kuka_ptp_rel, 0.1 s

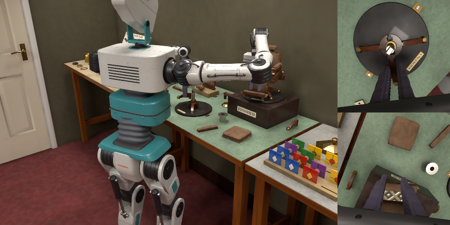R joints 127 84 -109 103 -81 107 27, 370 -463 219, 0 2 -100, 11 99 2, 32. L joints 85 5 -86 83 85 -93 7, 445 -37 91, 0 0 -100, -94 -35 0, 13. Torso joints 385. Base. Camera -1134 -848 753, 79 46 -40, 49 -87 -4

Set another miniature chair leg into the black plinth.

R: PTP_REL {A1 -1.29, A2 -1.36, A3 0.12, A4 -5.63, A5 -1.13, A6 -0.63, A7 -2.88}
L: PTP_REL {A1 -0.15, A2 -0.09, A3 -0.10, A4 -0.16, A5 -0.12, A6 0.12, A7 -0.07}
L: GRIP(0.4)
